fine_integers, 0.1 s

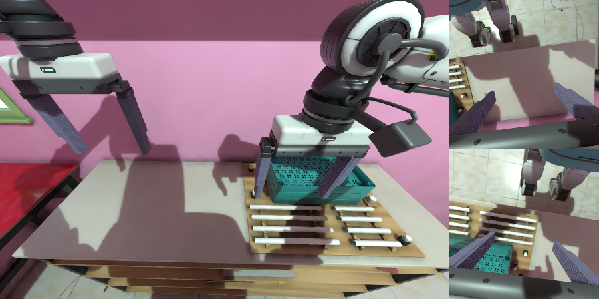R 345 -139 248, 0 0 -100, 0 100 0, 128. L 401 238 321, 0 0 -100, 0 100 0, 128. Base. Head 0 40. Camera 155 0 518, 77 0 -64, 0 -100 0
34535,-13919,24780,-1,-31414,-6,12800,40141,23814,32067,-16,31412,-12,12800,0,0,0,13,6909

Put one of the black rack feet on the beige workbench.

34495,-14432,24579,-276,-31326,-143,12800,40246,23419,31767,-290,31454,-80,12800,0,-1,-1,14,6910
